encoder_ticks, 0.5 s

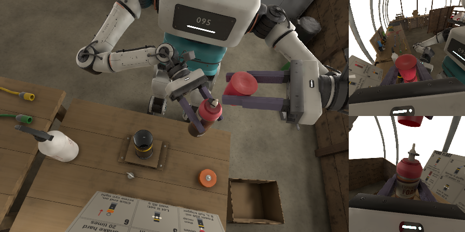R joints 58 28 -66 133 14 -61 -127, 467 86 326, 69 69 -21, 71 -71 1, 65. L joints 86 42 -43 86 130 -85 143, 452 77 500, -8 -90 -42, -100 9 0, 53. Torso joints 344. Base. Camera 712 -51 845, -42 4 -91, -18 97 13
2704,2361,1301,3557,2205,1351,601,65,3024,2524,1553,3031,3532,1086,3678,53,344,0,0,2048

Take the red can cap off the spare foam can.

2706,2361,1302,3559,2207,1349,601,55,3024,2568,1582,2969,3563,1000,3631,43,344,0,0,2048
